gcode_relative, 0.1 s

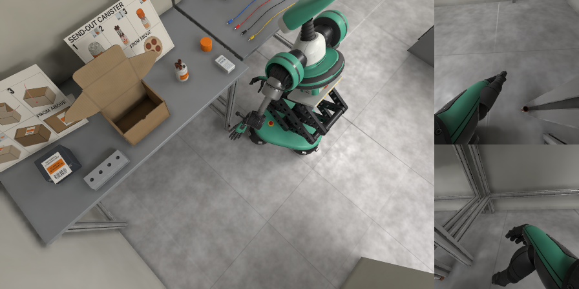R 385 -26 257, 6 66 -75, 99 -16 -6, 85, tips 15 -3 124, 21 96 126, 4 97 126, -12 97 122, -28 97 106. L 282 321 172, 50 -17 -85, 30 -88 36, 27, tips 55 -104 74, 26 -140 101, 5 -151 105, -17 -145 97, -40 -123 86. Base. Camera -98 975 1846, 21 -25 -94, -72 -69 2

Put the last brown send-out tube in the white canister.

T1 G91 G1 X0.0 Y0.0 Z0.0 A0.0 B0.0 C0.0 S85.0
T2 G91 G1 X0.7 Y0.4 Z-2.0 A2.1 B1.4 C-2.7 S27.1
